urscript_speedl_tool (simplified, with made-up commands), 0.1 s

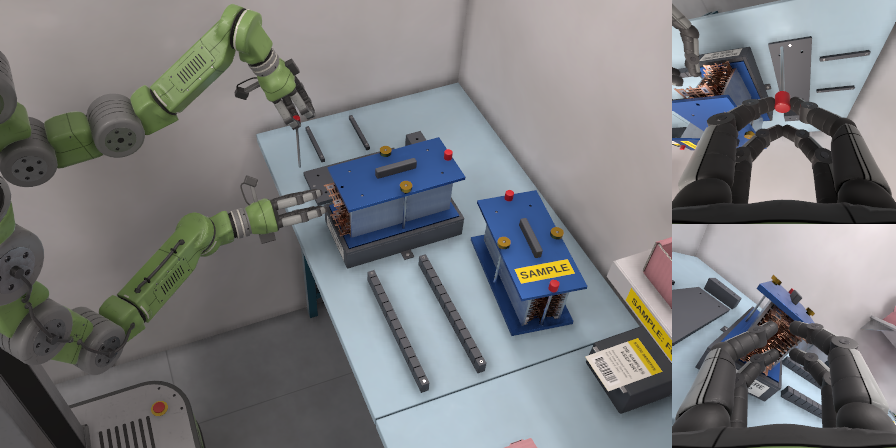R -74 1124 1027, 94 0 33, 25 -67 -70, 12, tips 19 -14 147, 18 14 146, -18 14 147, -18 -14 146. L -102 1028 1195, 41 91 7, -17 0 99, 12, tips 19 12 146, 18 -16 146, -18 -6 146, -18 4 146. Base. Camera 1278, -2 76 65, 100 3 0

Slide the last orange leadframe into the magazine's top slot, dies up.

right: speedl(in_tool([-0.009, -0.010, -0.003, 0.01, -0.01, 1.40]), a=5)
right: rq_move(231)
right: set_thumb([0.000, 0.000, 0.000])
right: set_index([0.000, 0.000, 0.000])
right: set_middle([0.000, 0.000, 0.000])
right: set_ring([0.000, 0.000, 0.000])
left: speedl(in_tool([0.000, 0.000, 0.000, 0.00, 0.00, 0.00]), a=5)
left: rq_move(255)
left: set_thumb([0.000, 0.000, 0.000])
left: set_index([0.000, 0.000, 0.000])
left: set_middle([0.000, 0.000, 0.000])
left: set_ring([0.000, 0.000, 0.000])
set_base([0.000, 0.000, 0.00])
